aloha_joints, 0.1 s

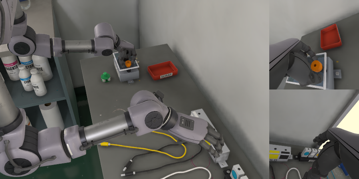R joints -7 3 105 159 50 -141, 494 -220 184, 30 -2 -95, 84 -47 27, 96, tips 15 -12 123, 26 105 124, 5 106 125, -16 106 122, -40 102 103. L joints -10 7 89 -17 -49 40, 410 365 97, -1 1 -100, -87 -50 0, 23, tips 15 -20 125, 23 -72 125, 5 -44 74, -11 -40 66, -27 -38 59. Torso joints 761. Base. Camera 207 -662 838, 16 73 -66, 97 -26 -5
[-0.175, 0.118, 1.560, -0.299, -0.855, 0.704, 0.24, 0.015, -0.020, 0.125, 0.023, -0.072, 0.125, 0.005, -0.044, 0.074, -0.011, -0.040, 0.066, -0.027, -0.038, 0.059, -0.120, 0.046, 1.836, 2.770, 0.872, -2.464, 1.00, 0.015, -0.012, 0.123, 0.026, 0.105, 0.124, 0.005, 0.106, 0.125, -0.016, 0.106, 0.122, -0.040, 0.102, 0.103, 0.761, 0.000, 0.000, 0.000]

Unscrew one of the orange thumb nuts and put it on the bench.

[-0.198, 0.254, 1.624, 0.192, -0.778, 0.098, 0.24, 0.015, -0.020, 0.125, 0.022, -0.073, 0.126, 0.005, -0.044, 0.074, -0.011, -0.040, 0.066, -0.027, -0.038, 0.059, -0.120, 0.045, 1.836, 2.768, 0.871, -2.464, 1.00, 0.015, -0.012, 0.123, 0.026, 0.105, 0.124, 0.005, 0.106, 0.125, -0.016, 0.106, 0.122, -0.040, 0.102, 0.103, 0.761, 0.000, 0.000, 0.000]
